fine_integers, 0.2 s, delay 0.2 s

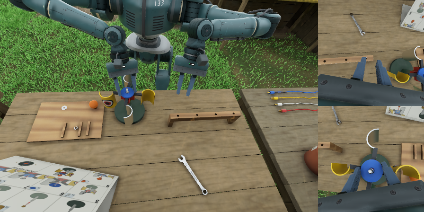R 457 -23 969, 43 21 -88, 44 -90 0, 53. L 477 197 1035, 50 -4 -87, -9 -100 0, 26. Base. Camera 833 96 1462, -55 3 -84, -9 99 10
45678,-2341,96869,-28673,-6680,-7304,5285,47658,19733,103548,30104,-1366,8076,2573,0,0,0

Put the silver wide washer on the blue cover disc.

45636,-2372,96963,-28668,-6677,-7306,6972,47669,19731,103550,30105,-1366,8078,2573,-1,4,1
